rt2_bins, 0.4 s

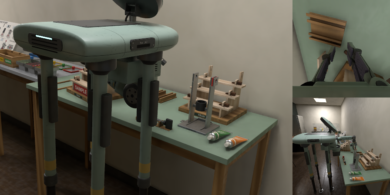R 617 243 120, 16 10 -98, -96 -21 -18, 35. Base. Camera -803 -829 594, 75 58 -31, 62 -78 6

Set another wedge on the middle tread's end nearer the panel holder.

0 121 151 116 116 135 184 188 128 128 128
